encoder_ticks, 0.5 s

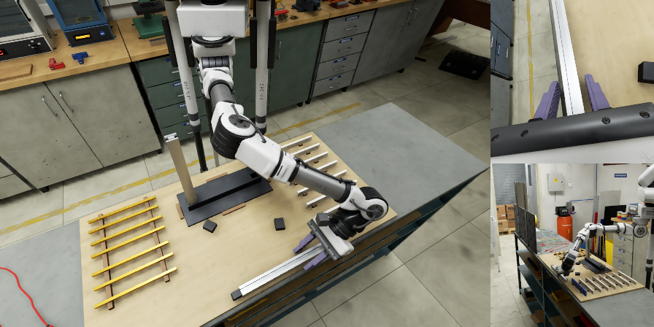R joints -10 94 -111 71 72 -106 139, 769 288 33, 36 -61 -71, -86 -51 0, 40. Torso joints 670. Base. Camera 1017 158 695, -65 -6 -75, -7 100 -2
1935,3114,782,2861,2862,843,3631,40,670,0,0,2048

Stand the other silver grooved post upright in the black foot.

1935,3110,781,2859,2859,844,3632,0,670,0,0,2048
